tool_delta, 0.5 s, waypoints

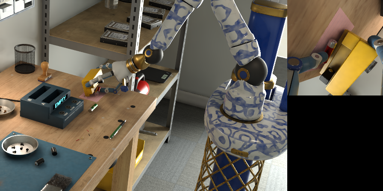R -79 836 1645, -74 65 16, -63 -76 16, 101, tips 0 -23 147, 65 32 148, -69 40 146. Camera 870, 5 46 88, 99 -11 0

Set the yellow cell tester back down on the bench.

R500520496530500500485t500501499i491500502m506499502
